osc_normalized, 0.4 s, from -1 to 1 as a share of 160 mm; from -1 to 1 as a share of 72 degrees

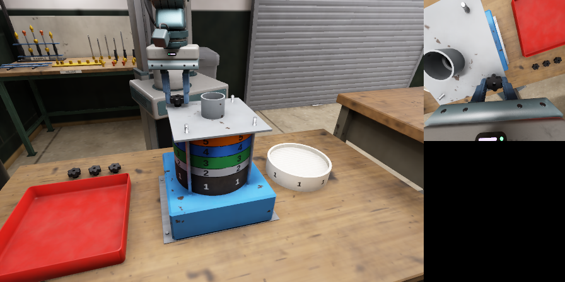R 447 -158 273, 0 1 -100, -56 -83 -1, 33. Base. Camera 943 -385 461, -72 48 -50, 55 83 1

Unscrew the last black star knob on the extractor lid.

[-0.002, 0.001, 0.001, 0.004, 0.001, 0.695, 1.00, 0.000, 0.000, 0.000]
